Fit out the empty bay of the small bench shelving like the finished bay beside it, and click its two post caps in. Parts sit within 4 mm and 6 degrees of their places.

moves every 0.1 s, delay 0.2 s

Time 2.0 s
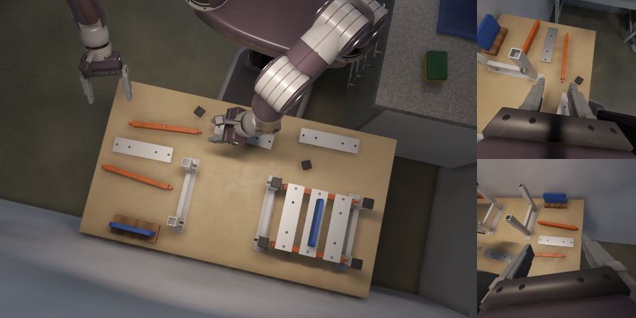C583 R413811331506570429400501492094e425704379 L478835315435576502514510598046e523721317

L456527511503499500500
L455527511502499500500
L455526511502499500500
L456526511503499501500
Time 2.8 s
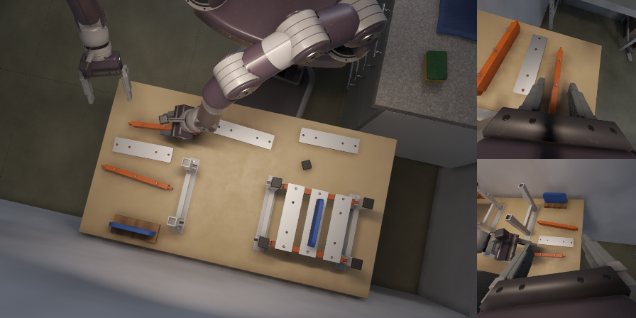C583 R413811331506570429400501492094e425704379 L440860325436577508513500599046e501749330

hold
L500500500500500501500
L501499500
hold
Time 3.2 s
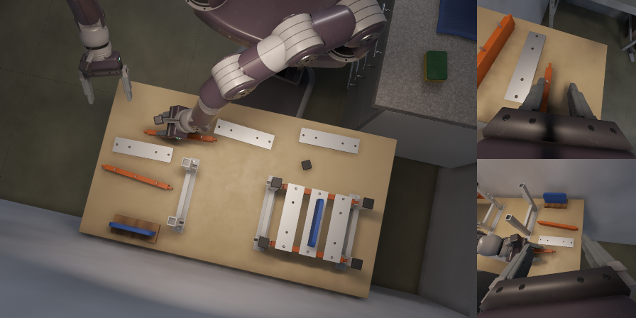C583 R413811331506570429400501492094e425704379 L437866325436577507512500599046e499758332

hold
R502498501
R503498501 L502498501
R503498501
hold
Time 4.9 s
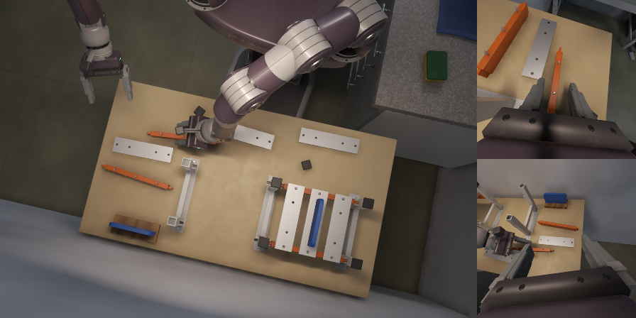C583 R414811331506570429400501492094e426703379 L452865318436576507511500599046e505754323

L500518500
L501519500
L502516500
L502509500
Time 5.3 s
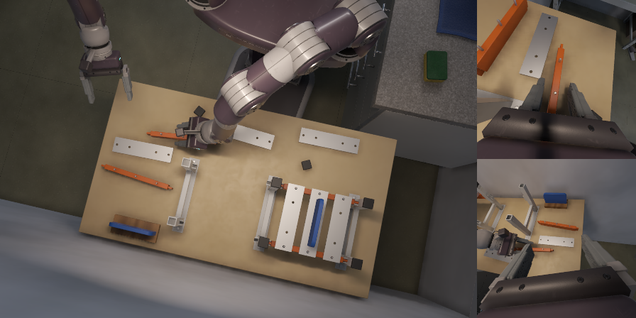C583 R414811331506570429400501492094e426703379 L451870317436576507510499599046e505758323

hold
hold
L501499501500500500460
L501499501500500500460
L501499500500500500462
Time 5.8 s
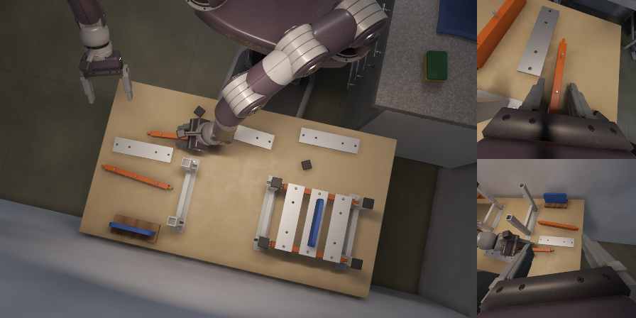C583 R414811331506570429400501492094e426703379 L452874317436576507510499599046e505763323

hold
L501497500
L501487501
L501476501
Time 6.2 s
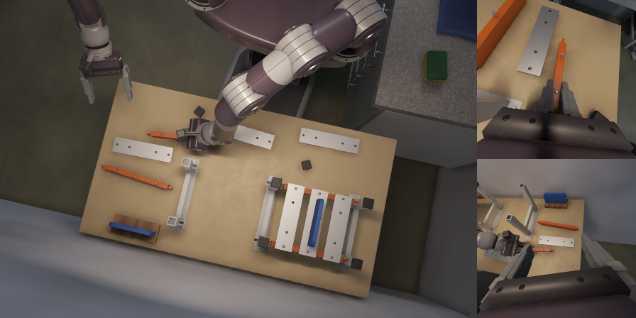C583 R414811331506570429400501492094e426703379 L452874317436576507510499599015e505763323

L501473501
L501476501
L501484501
hold
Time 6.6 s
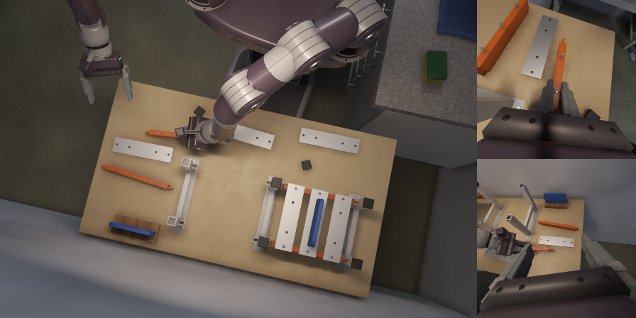C583 R414811331506570429400501492094e426703379 L452866317436576507510499599015e505755323

hold
L501498500
L501496500
L501485500
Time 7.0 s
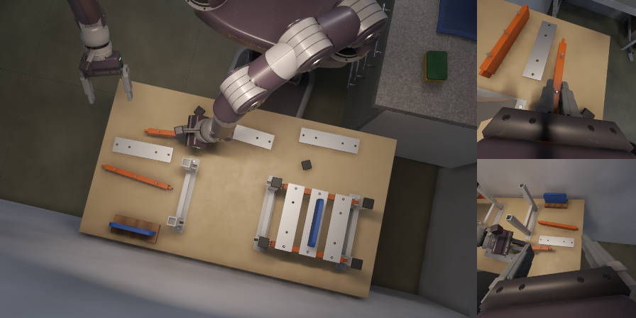C583 R414811331506570429400501492094e426703379 L452863317436576507510499599015e505752323

L501472501
L501458501
L501449501
L501444501
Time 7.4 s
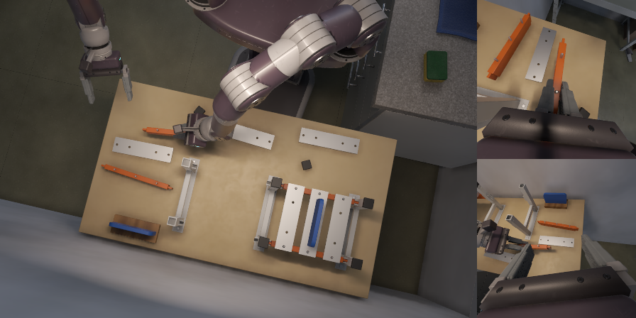C583 R414811331506570429400501492094e426703379 L452855317436576507510499599015e505746323

L501443501
L501444501
L501447500
L501457500
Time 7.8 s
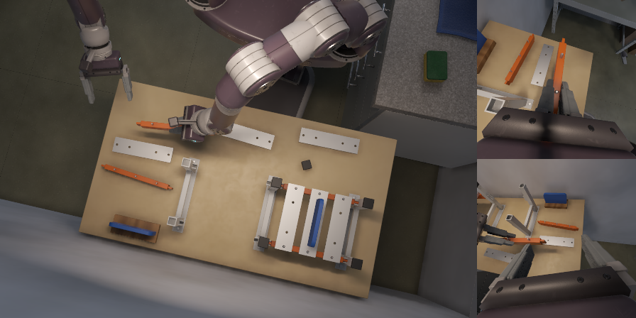C583 R414811331506570429400501492094e426703379 L452831317436576507510499599015e509725325

L500469500
L501483501
hold
hold
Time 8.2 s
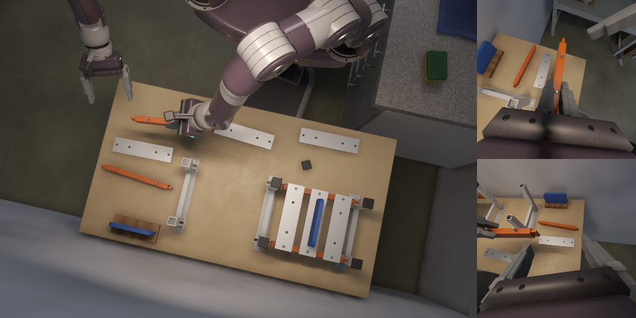C583 R414811331506570429400501492094e426703379 L452815317436576507510499599015e515709329

L501499500
B501500499
B509502494
B522504485
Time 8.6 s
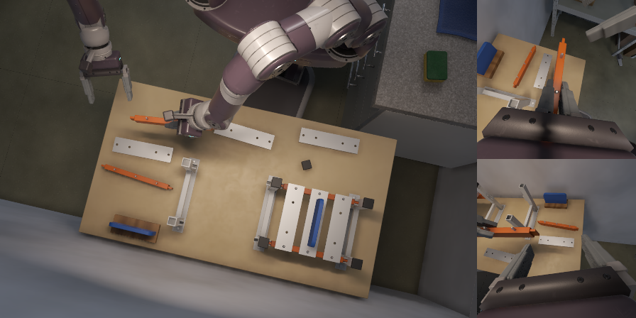C583 R414811331506570429400501492094e426703379 L452815317436576507510499599015e515708329

B536506475
B544507469
B544508469
B538507474
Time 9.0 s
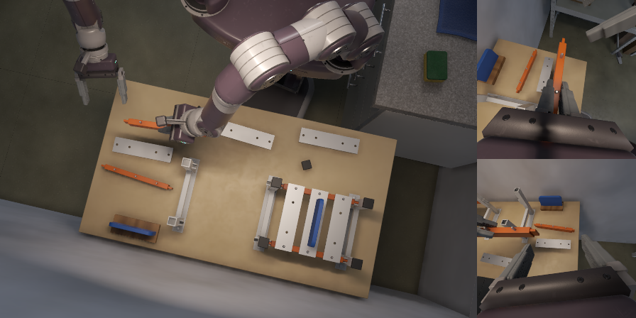C583 R409811328502570428400501498094e423703375 L446814312436576510516500599015e511708321

B524504483
hold
hold
hold
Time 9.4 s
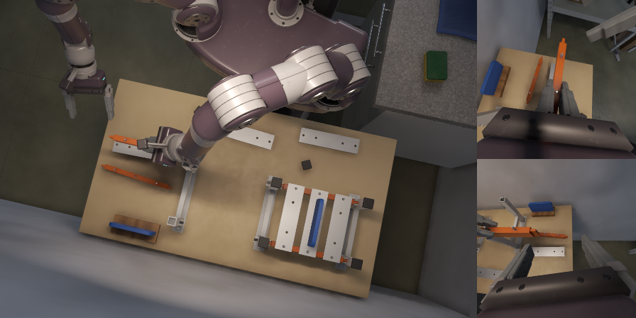C583 R401812320498571429400501504094e419703367 L437816301437576516522498597015e502708307

hold
hold
hold
hold
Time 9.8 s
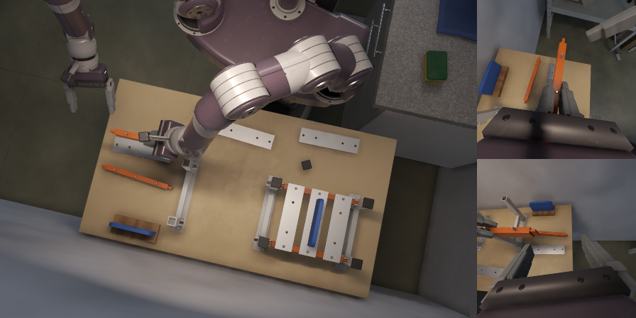C583 R402811323497570428400501504094e419703368 L438815304437576515522500598015e502708308

hold
hold
hold
L510499490500499500500
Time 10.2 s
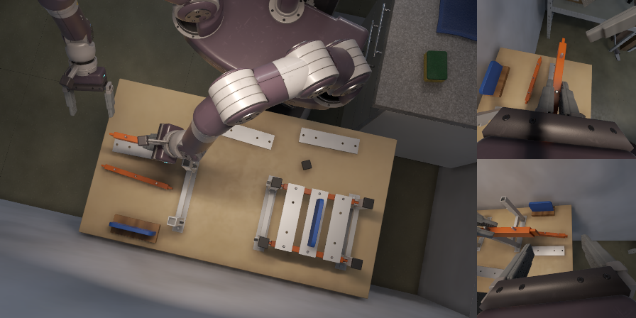C583 R401811322498570429400501504094e419703367 L437815303437576515522499597015e502708307

L520499477500498500500
L529499467500497500500
L534499462500497500500
L538499459500497500500
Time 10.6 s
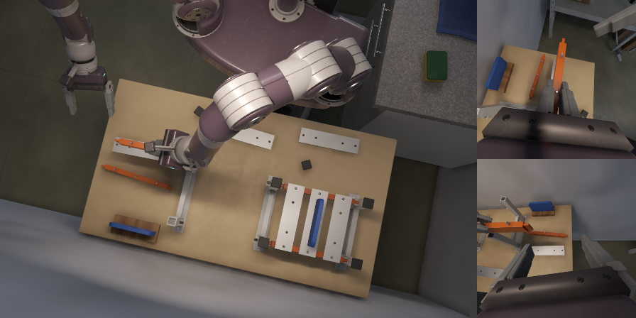C583 R401811322498570429400501504094e419703367 L443815297437576514520499598015e504708304

L538499458500496500500
L538499457500496500500
L538499457499496500500
L537499457499496500500
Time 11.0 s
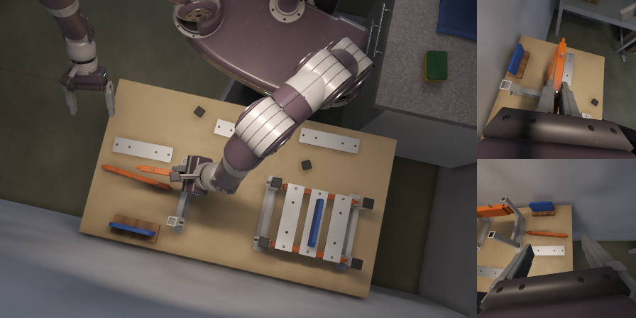C583 R402811322498570429400501504094e419703367 L459815279436576511515499599015e514707292

L537499457500496500500
L538499457500496500500
L537501457499496500500
L532514463499497500500
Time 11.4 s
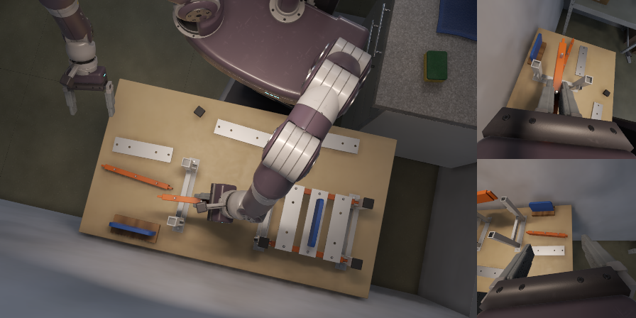C583 R401811322498570429400501504094e419703367 L474815260436576507510499599015e525708281

L524528472499498500500
L514539485
L505542495
L501537500
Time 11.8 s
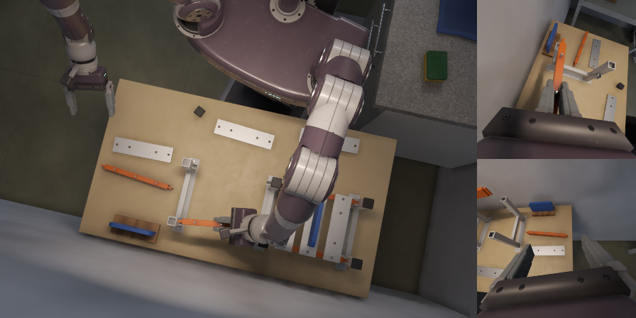C583 R402811322498570429400501504094e419703367 L486823246435576505507500600015e535715271

L501528502
L501514502
L501504501500499500500
hold
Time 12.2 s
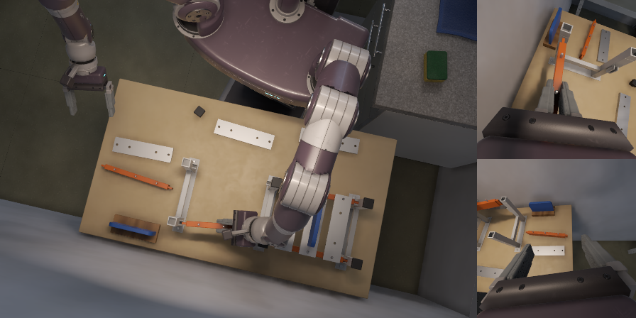C583 R401811322498570429400501504094e419703367 L487838245435576504506500600015e534728266

hold
L495501500500503500500
L490503498500505500500
L490503497500505500500
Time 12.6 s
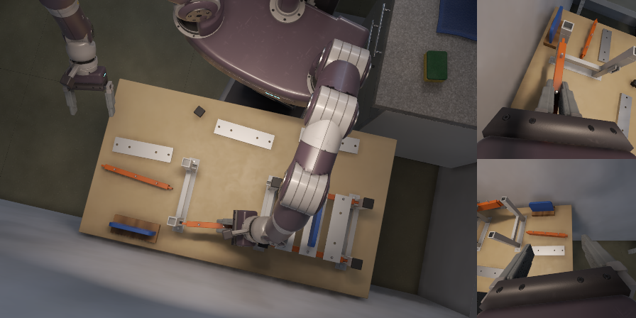C583 R402811322498570429400501504094e419703367 L487838245436576504506500600015e534730266

L494502497500504500500
L497501497500504500500
L500500497500504500500
L500500497499504501500
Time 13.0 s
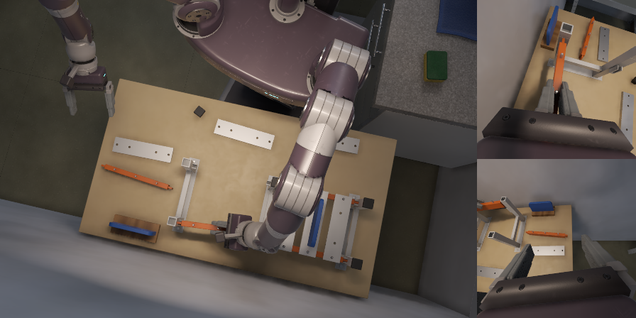C583 R401811322498570429400501504094e419703367 L483840244436577509513499599015e531733265

L500500497499503501500
L501501498500503500500
L501504498500503500500
L501508499
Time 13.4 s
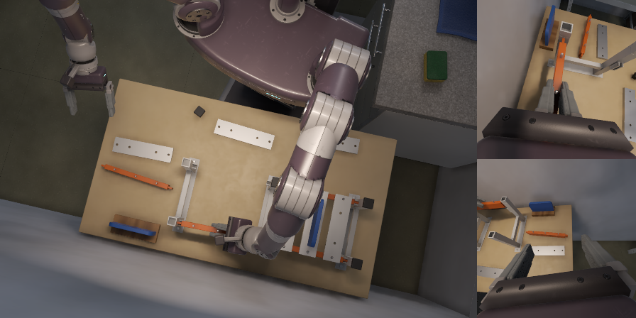C583 R402811322498570429400501504094e419703367 L482841242437576512519500598015e532735264

L501512500
L501515500
L501516501
L501510501
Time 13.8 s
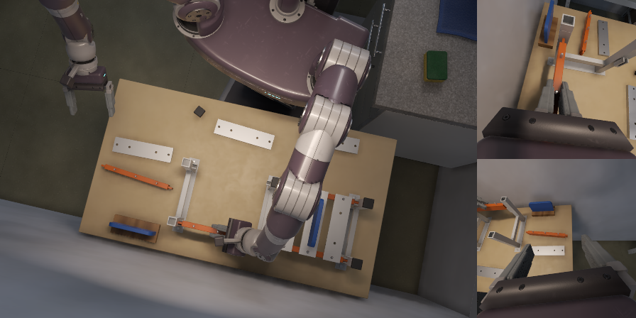C583 R401811322498570429400501504094e419703367 L482845241437576514521500598015e532739263

L501503501
hold
hold
L501501501500500500519
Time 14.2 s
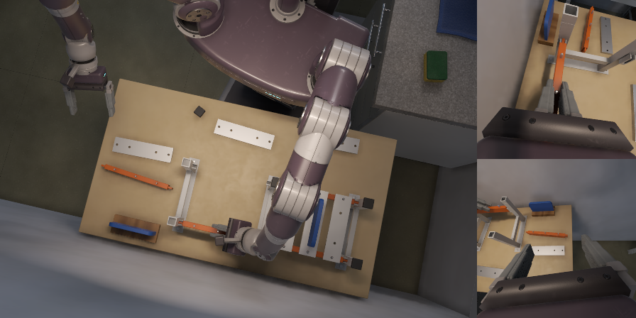C583 R402811322498570429400501504094e419703367 L482849242437576514521500598015e531743263

hold
hold
L501499500
L501497500
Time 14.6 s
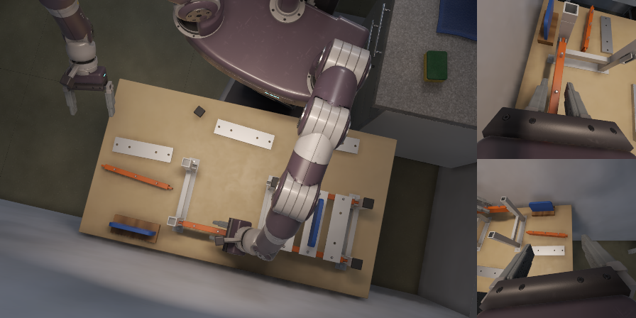C583 R401811322498570429400501504094e419703367 L482850242437576514521500598034e531744263

L501486501
L501472501
L501458501
L502449501
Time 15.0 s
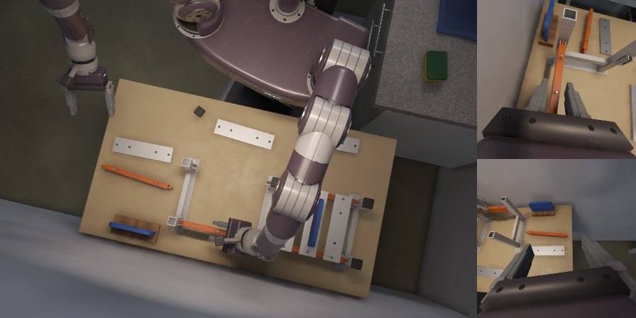C583 R402811322498570429400501504094e419703367 L482846242437576514521500598034e531742263

L502444501
L501443501
L501445501
L501449501
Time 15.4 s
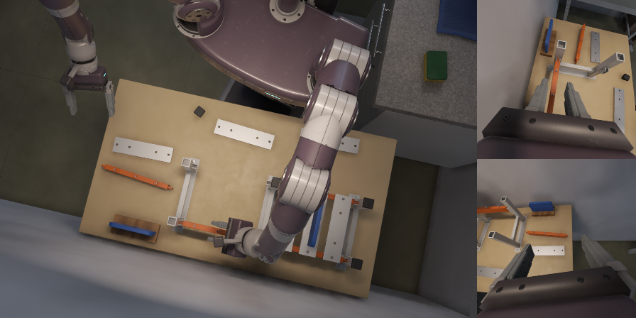C583 R402811322498570429400501504094e419703367 L483824242437576513521501598034e533723267

L501458501
L501469501
L501483500
hold
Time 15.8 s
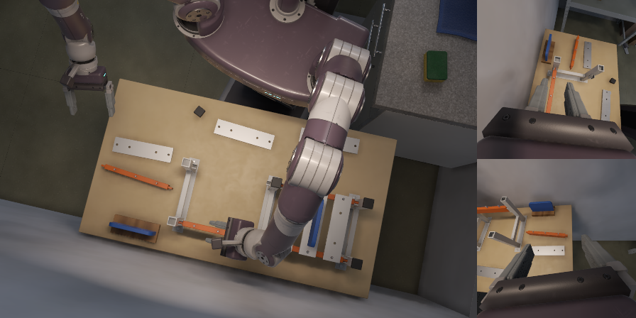C583 R401811322498570429400501504094e419703367 L483804242437577513521501598034e536707274

hold
hold
hold
R501503501e500504499 L501503501e500504499
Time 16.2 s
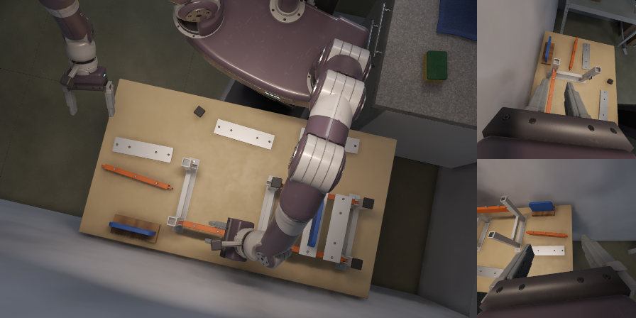C583 R401811322498570429400501504094e419703367 L483802242437576514521500598034e536705275

R501510501e500511499 L501509501e499510498
R501517500e498517499 L501517501e500517498
R501522500e497522499 L501523501e499522497
R501520501e499520499 L501520500e499520498
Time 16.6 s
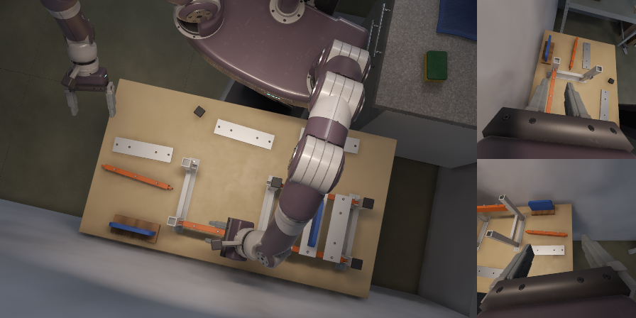C583 R401814322498570429400501504094e419706367 L483805242437576514521500598034e536707275

R501515501e500516500 L501515500e500516499
R502513501e500515499 L502514501e500516500
R502515501e500516499 L502515501e500517500
R501515500e500517499 L501515501e500517500
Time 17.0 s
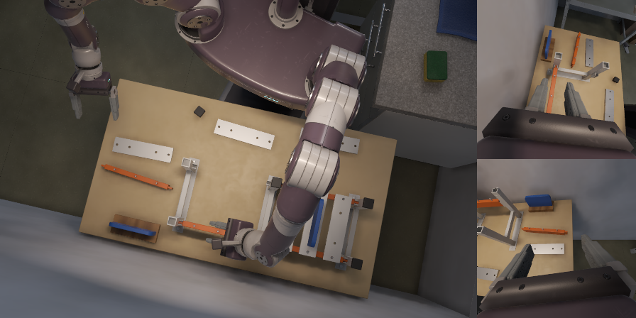C583 R401823322498570429400501504094e418714367 L483814242437576514521500598034e536715274

R500515500e500516499 L501515501e500517499
R501515501e500516500 L501515500e500516499
R501514501e500516500 L501515500e500516499
R501513501e500514499 L501513501e500515500
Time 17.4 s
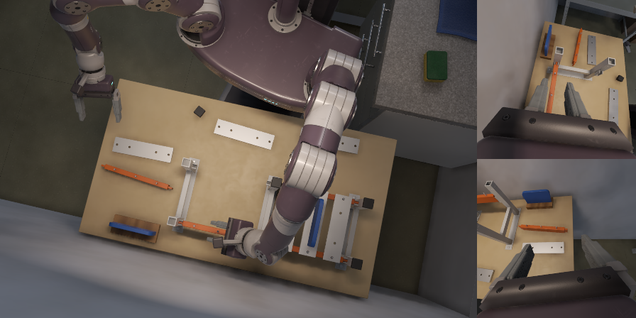C583 R401830322498570429400501504094e418721367 L483821242437576514521500598034e536722275

R501512500e501514499 L501512501e501515501
R501515500e501517499 L501515501e500517500
R501516501e500518500 L501517501e500518499
R501512501e501514500 L501512500e500515500
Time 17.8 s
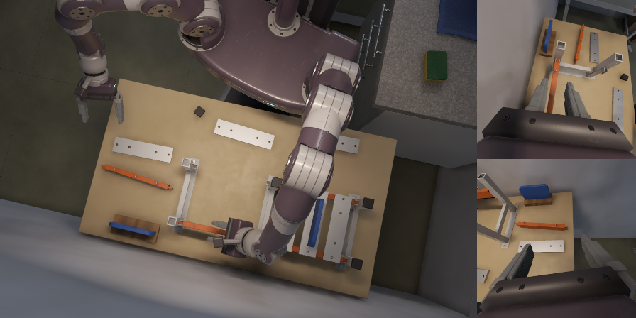C583 R401836322498570429400501504094e418728367 L483827242437576514521500598034e536729275

R502506501e503507500 L501505500e501509502
hold
hold
R501499500
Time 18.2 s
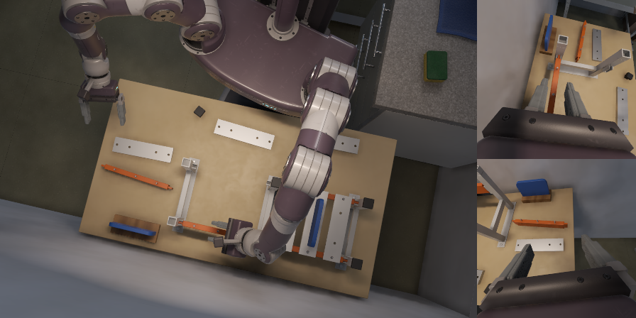C583 R402841322498570429400501504094e419733367 L483832242437576514521500598034e536735275

hold
L500500501500500500512
L492497507
L480493514
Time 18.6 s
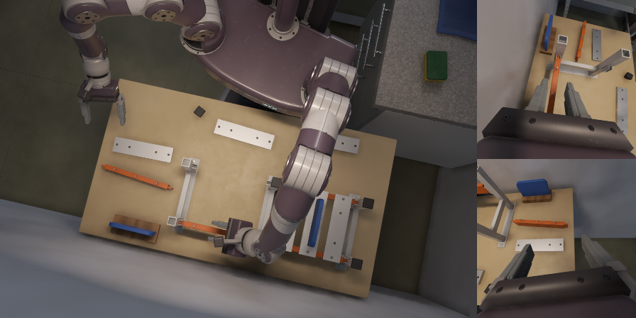C583 R402841322498570429400501504094e419733367 L483832242437576514521500598037e536735275

L468490522500501500500
L459488527
L455491530500501500500
L454495531
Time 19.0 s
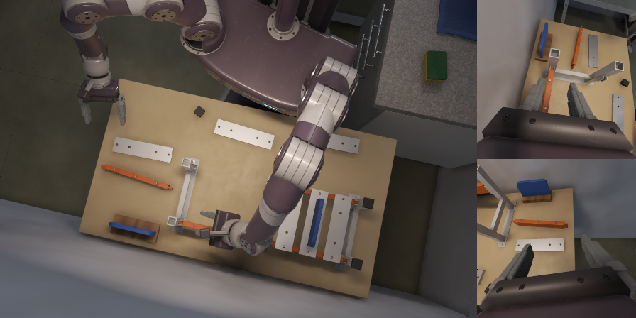C583 R402841322498570429400501504094e419733367 L472829248437577514522500598046e532733279

L455502530500501501500
L455509530500502501500
L457517529500502501500
L458524528500502501500
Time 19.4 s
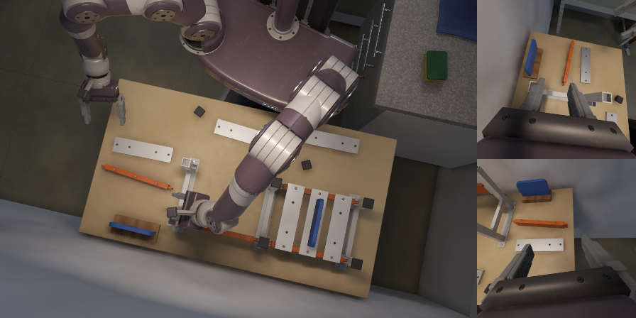C583 R401841322498570429400501504094e419733367 L452828261438577515524500597046e520732287

L462529525500502501500
L465534524500502501500
L467537523500502501500
L467538522499502501500
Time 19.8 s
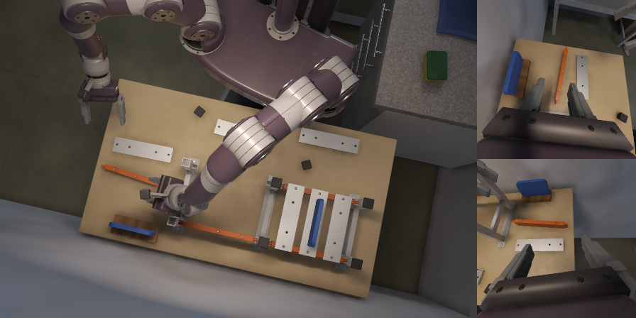C583 R401841322498570429400501504094e419733367 L433839273438576518527500596046e507741291

L468538521499502501500
L471538520
L481533513500501501500
L492527505
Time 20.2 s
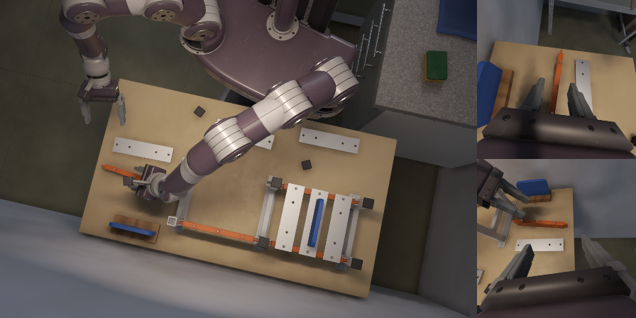C583 R401841322498570429400501504094e419733367 L419856283439577520530500595046e496758295

L499515501
L501505500
hold
hold
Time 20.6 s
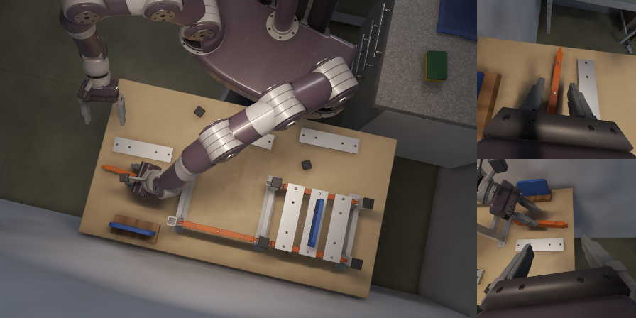C583 R402841322498570429400501504094e419733367 L414866285438576520531500595046e492770296

L501507500
L502515499
L502518500
L502515500
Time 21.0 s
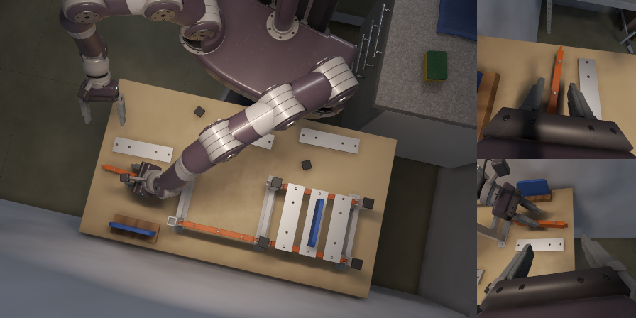C583 R402841322498570429400501504094e419733367 L414868286438576520531500595046e491772296

L501508500
hold
hold
L502499501499500500460
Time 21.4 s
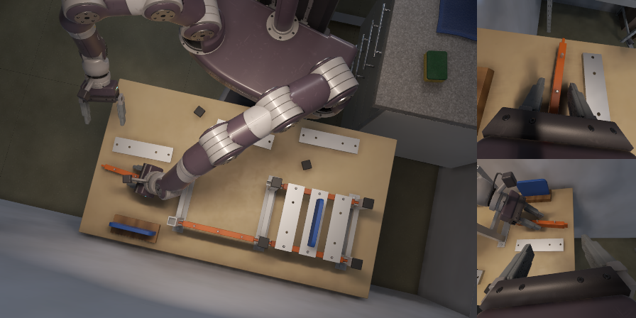C583 R401841322498570429400501504094e419733367 L414874285438576520531500595046e491778296

L502499501499500500460
L501499501500500500460
hold
L502497500
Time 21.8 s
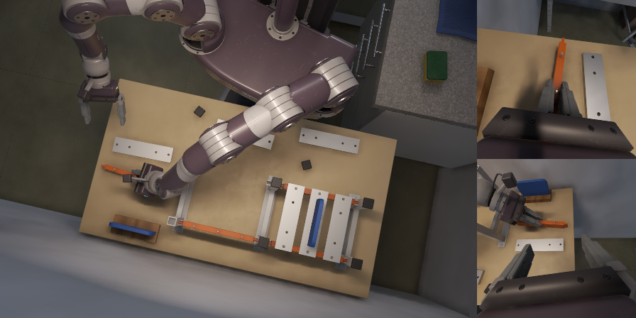C583 R402841322498570429400501504094e419733367 L415874285438576519531501595015e491778296

L502487500
L501476500
L501471501
L501474501
